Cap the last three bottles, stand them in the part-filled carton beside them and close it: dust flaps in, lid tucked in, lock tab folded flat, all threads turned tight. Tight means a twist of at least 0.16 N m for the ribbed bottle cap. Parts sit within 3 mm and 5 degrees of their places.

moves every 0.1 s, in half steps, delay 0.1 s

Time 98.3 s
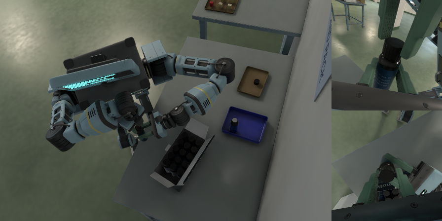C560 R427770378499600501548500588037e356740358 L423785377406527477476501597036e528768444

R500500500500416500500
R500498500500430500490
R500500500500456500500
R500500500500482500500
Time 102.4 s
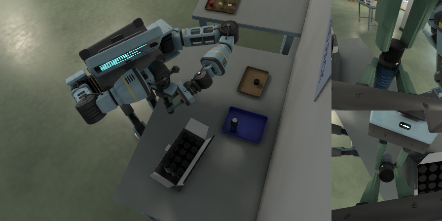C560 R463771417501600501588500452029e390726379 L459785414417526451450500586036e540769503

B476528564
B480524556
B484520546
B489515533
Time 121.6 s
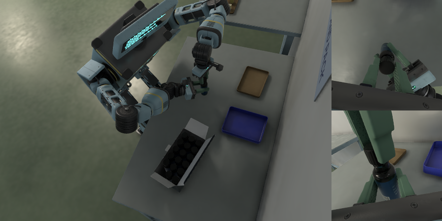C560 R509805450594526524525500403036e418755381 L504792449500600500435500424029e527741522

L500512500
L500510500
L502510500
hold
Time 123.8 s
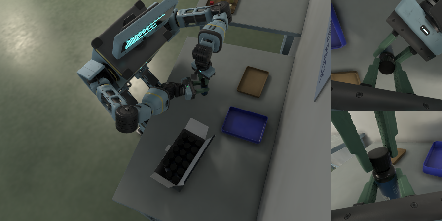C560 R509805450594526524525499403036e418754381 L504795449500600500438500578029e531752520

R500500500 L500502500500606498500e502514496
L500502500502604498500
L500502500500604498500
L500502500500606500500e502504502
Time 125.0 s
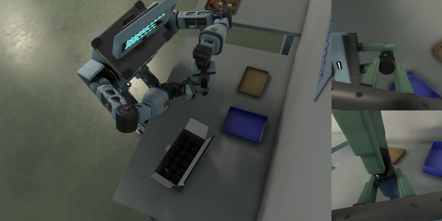C560 R509805450594526524525499403036e418754381 L504795449500600500600500499029e532759518

hold
L500500502500500500510
L500500500500500500508
L500502500
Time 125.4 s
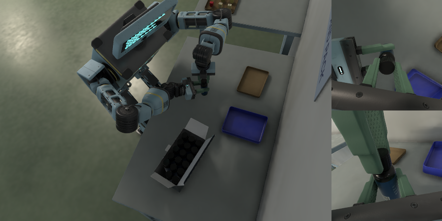C560 R509805450594526524525499403036e418754381 L504795449500600500600500493029e532759518

hold
L500498500500494500500
L500496500498472500500e498488502
L500494500498444500500
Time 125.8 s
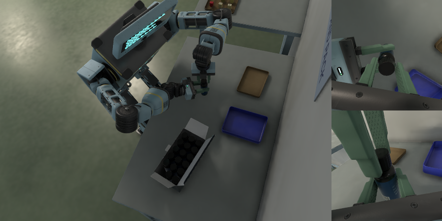C560 R509805450593526524525500403036e418754381 L504795449499600500600501494037e532759518

L500494500500420500500
L500494500500406500500e496478504
L500494500500398500500
L500494500500396500500
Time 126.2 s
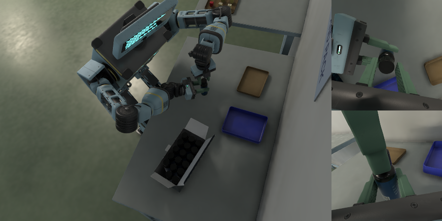C560 R509805450593526524525500403036e418754381 L504794449500600500592500540037e532756519

L500494500500396500500
L500494498498396500500e495478506
L500496498498398500500
L500500500500398500500
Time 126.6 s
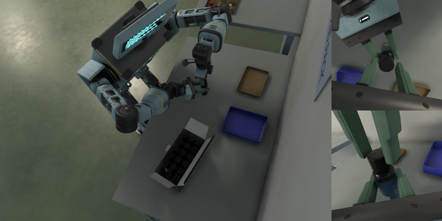C560 R509805450593526524525500403036e418754381 L504793449500600500527500596037e531752520

L500500500500396500500
L500500500498396500500e493478505
L500500500498396500500
L500500502498398500500
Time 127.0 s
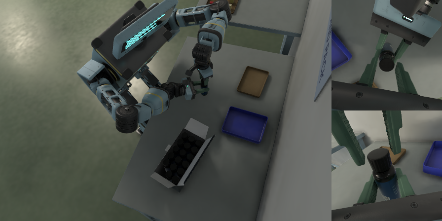C560 R509805450593526524525500403036e418754381 L504793449500600500451500587037e530748521

L500500500500396500500e493480505
L500500500500396500500
L500498500498398500500
L500500500498398500500e491476507
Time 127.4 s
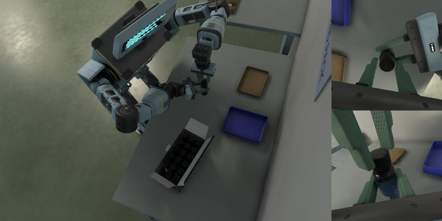C560 R509805450593526524525500403036e418754381 L504793449500600501404500528037e528743521

L500500500498396500500
L498498500500398500500
L500500500500412500500e498496500
L500500500498432500490
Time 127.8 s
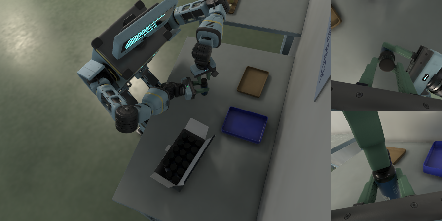C560 R509805450593526524525500403036e418754381 L504793449500600500412501452037e526739522

L500502500500462500500e504506502
hold
L500500500500498500500
L500500500500506500500
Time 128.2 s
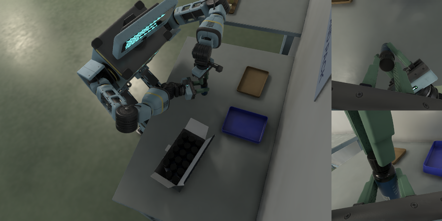C560 R509805450593526524525500403036e418754381 L504793449500600500432500427029e527740522

L500500500500544500500
L500500500500584500500
L500500500502600500500
L500500500502602500500e507518495
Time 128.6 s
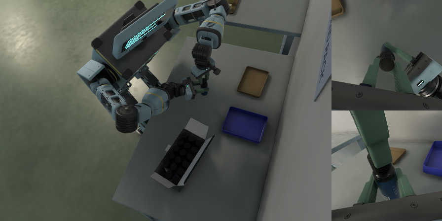C560 R509805450593526524525500403036e418754381 L504793449500600500412500452029e528742522

L500500500500602500500
L500500500500602500500
L500502500500602500500e506520497
L500502500500602500500
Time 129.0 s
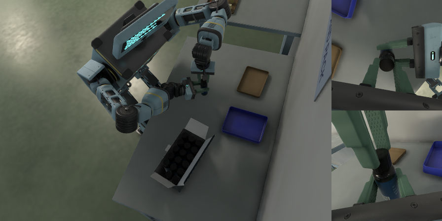C560 R509805450594526524525500403036e418754381 L504793449500600500404500527029e529747521

L500500500502604500500
L500500500502604500500e504516496
L500500500500602498500
L500500500500602500500
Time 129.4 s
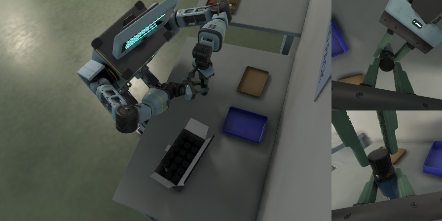C560 R509805450594526524525500403036e418755381 L504793449500600500443500582029e530751520

L500500500500604500500e503514494
L500502500500602500500
L500500500502602500500
L500502500502604498500e500500500
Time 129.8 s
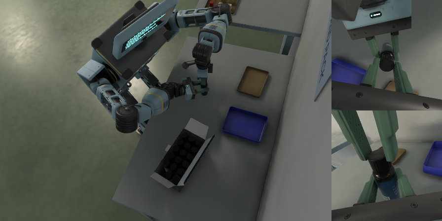C560 R509805450593526524525500403036e418754381 L504793449500600499526501597029e531754519

L500500500500604500500e498490502
L500500502500600500500
L500500502502586498500e500506496
L500500500502572498500
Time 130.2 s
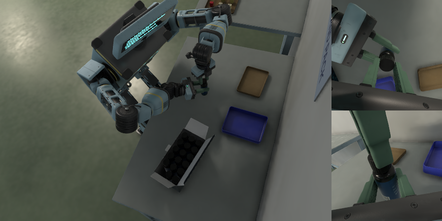C560 R509805450594526524525500403036e418755381 L504793449499600499586501551029e531755519

L500500500500556500500
L500502500500542500500
L500500502500524498500
L500500500500510498500
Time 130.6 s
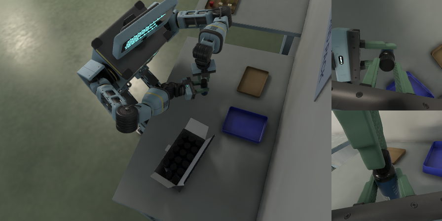C560 R509805450594526524524500403036e418754381 L504793449499600499599501513030e532757518

L500500500
R500500502500496500500
hold
hold
B500498500
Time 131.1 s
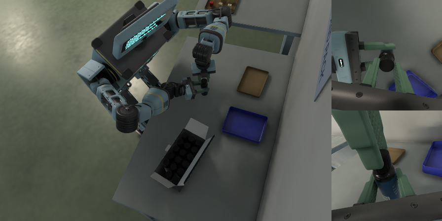C560 R509805450594526523524499403036e418754381 L504793449500600500600500507030e532757518

R498498502500494500500 B500496500
B500493500
B500489500
B501486500
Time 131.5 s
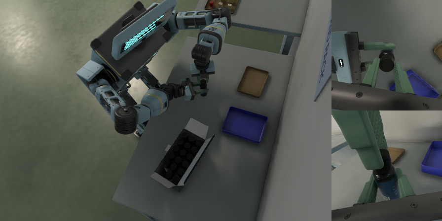C560 R508805449594526524525499403036e417755380 L503793448500600500600500507030e531757517

B501483500
R500500500 B500480500
B500478500
B501475500
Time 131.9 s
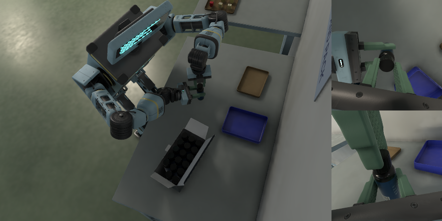C560 R502805442594526524525499403036e412755374 L497793441500600500600500507030e526757511

B501473500
B501471500
B500469500
B500467500
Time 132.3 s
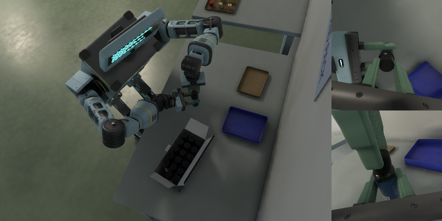C560 R496805434594526524525499403036e405755365 L491793433500600500600500507030e519757502

B501465500
B501464500
B501463499
B501462499
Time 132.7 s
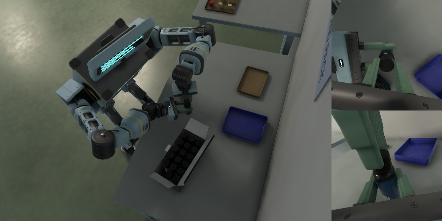C560 R486805422594526524525499403036e395755353 L481793421500600500600500507030e509757491

B501462500
B501462500
B501461500
B501461500
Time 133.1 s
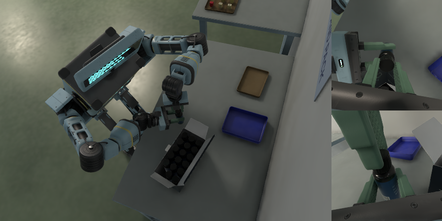C560 R474805407594526524525499403036e384755340 L469793407500600499600500507030e498757477

B501462500
B501463500
B501463500
B501464500
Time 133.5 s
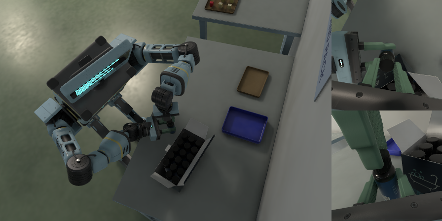C560 R464805396594526524525499403036e374755327 L459793395500600500600500507030e488757464

B501466500
B500468500
B500470500
B501472500
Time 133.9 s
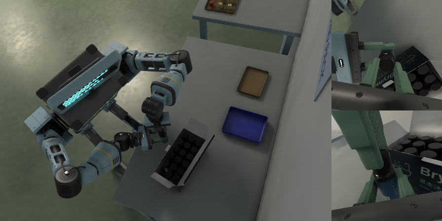C560 R454805383594526524525499403036e364755315 L449793382500600500600500507030e478757453

B501474500
B501476500
B500478500
B500481500
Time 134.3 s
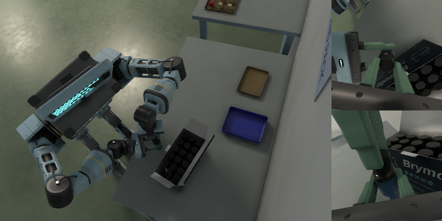C560 R447805374594526524525499403036e356755306 L442793373500600500600500507030e470757443

B500485500
B501488500
B501490500
B500493500
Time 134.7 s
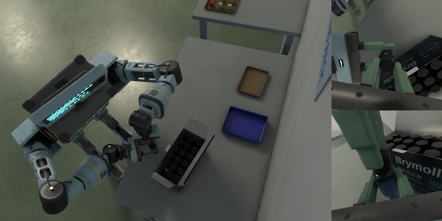C560 R442805369594526524525499403036e352755301 L437793368500600500600500507030e466757438

hold
hold
hold
hold
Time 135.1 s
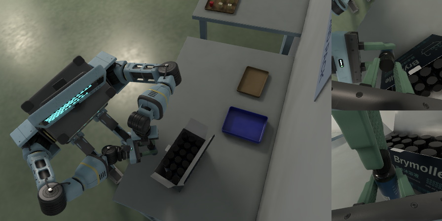C560 R442805368594526524525499403036e351755299 L437793368500600499600500507030e465757437

hold
hold
hold
R500500500500500500516 L500500500500500500496
hold
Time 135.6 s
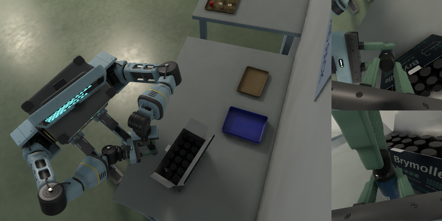C560 R442805368594526524525499403036e351755299 L437793367500600500600500507030e465757437

hold
hold
hold
hold
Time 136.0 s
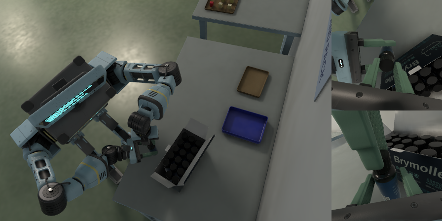C560 R442805368594526524525499403052e351755299 L437793367500600500600500507029e465757437

R498500500
R488500497
R476498494
R459494488504500500500 L500494500
R445490485512502503500 L500490500500498500500
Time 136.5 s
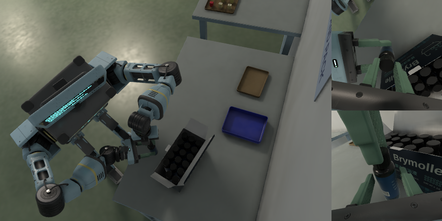C560 R438805367594526524525500403052e349755298 L437793367500600500600500507029e465757437

R447480481533508511500 L500482498500490500500
R460468478555514517533 L500476496500476500500e492472499
R470460477576520525500 L503470490500450500500e488462497
R478454478592524528500 L505466484500424500500e487464493
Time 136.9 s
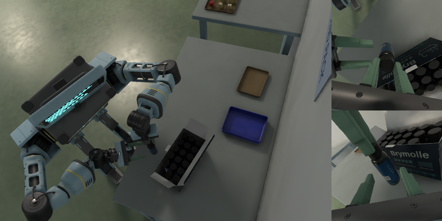C560 R428799363593527525516532407060e336756291 L437789367500600500598500521029e464754437

R482450476598526531500 L508464481500406500500e485468489
R484452474597526533500 L510466481500396500500e483468486
R484452474597526533500 L510466481498390500500e483466490
R484454474597526535500 L508464479498390500500e481464490
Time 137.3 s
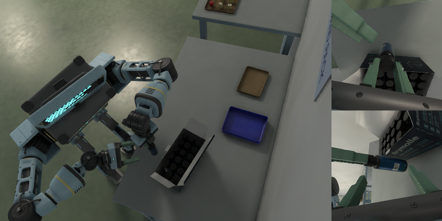C560 R423788357591530528486587453085e323760286 L439782363500600500559500581029e460746434

R493462471597528537500 L508464479500390500500e477464486
R505474464597530537500 L508464479500390500500e477468486
R518490457597530537500 L510464479498390500500e477468488
R526500454595530539500 L510466479498392500500e475466488
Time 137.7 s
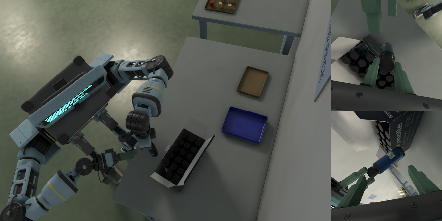C560 R422782351589532532461590520085e314762284 L440775358500600500489500599029e456739431

R531504451593530541500 L508468479500392500500e471468483
R531506451593532541500 L510468477500390500500e470470479
R531506451593534541500 L510474473498390500500e470472479
R531506451593534543500 L513480469498390500500
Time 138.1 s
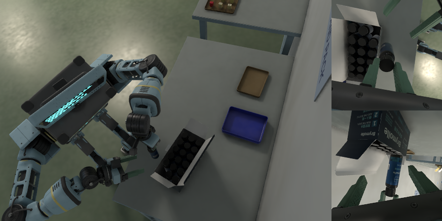C560 R429782341587534535453538579085e313766283 L443768354500600500420500559029e450732427

R531506451593534543500e514510501 L515488467500390500500
R531508451591534542500e516512501 L515492463500390500500
R531506451590534544500e520514502 L515494463498390498500
R531506451590536544500e520514502 L515494463498394498500
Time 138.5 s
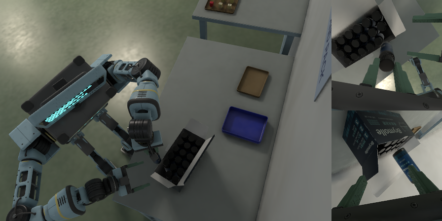C560 R436783329585537539481453586085e316769283 L446764345499600500405500470029e443728421

R530504453588536546500e524506504 L513500469498410500500
R530504453588536546500e524504504 L510506477500430500500
R531506451588538548500e526502504 L507512487500458500500
R531510451586538550500e530496507 L503516494500480500500
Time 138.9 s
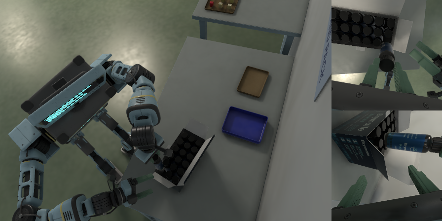C560 R442784319582538542519412544085e321771284 L449764339500600500437500422029e437728413

R531502451584538548500e531486509 L500506498
R530504453584540548500
R532510455582538550500
R536508461574536545500
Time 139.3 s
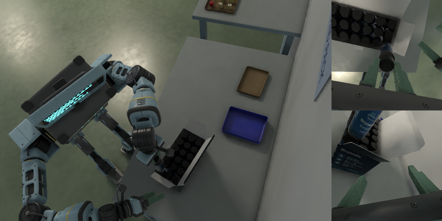C560 R449785308580541544555421474085e328769286 L449767339500600500444500417029e437729413

R538514477555528535500
R539516495536518523500e543510518
R534516507517508512500e537518515
R523514510e523510510
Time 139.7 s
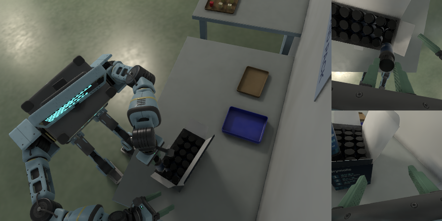C560 R457788303578542547563458434085e338770290 L449767339500600500444500417029e437729413

R511506507
hold
R500500500
hold
hold
